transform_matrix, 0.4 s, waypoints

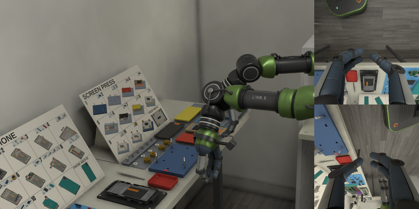R 480 -99 964, 10 28 -95, -95 30 -1, 16, tips 0 -17 145, 12 16 147, -12 16 147. L 486 140 933, 0 0 -100, 34 94 0, 15, tips 0 17 145, 12 -16 146, -12 -16 146. Base. Camera 296 1251 1599, 27 -90 -36, -96 -25 -8
right matrix: -0.280 -0.955 0.103 0.480 -0.911 0.298 0.284 -0.099 -0.302 -0.014 -0.953 0.964; gripper: 0.016; thumb: 0.000 -0.017 0.145; index: 0.012 0.016 0.147; middle: -0.012 0.016 0.147
left matrix: -0.940 0.340 -0.001 0.486 0.340 0.940 -0.004 0.140 0.000 -0.004 -1.000 0.933; gripper: 0.015; thumb: 0.000 0.017 0.145; index: 0.012 -0.016 0.146; middle: -0.012 -0.016 0.146
base: 0.000 0.000 0.000

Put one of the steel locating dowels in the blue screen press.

right matrix: 0.017 -1.000 0.003 0.460 -1.000 -0.017 -0.001 -0.121 0.001 -0.003 -1.000 0.930; thumb: 0.000 -0.017 0.146
left gripper: 0.016; thumb: 0.000 0.018 0.146
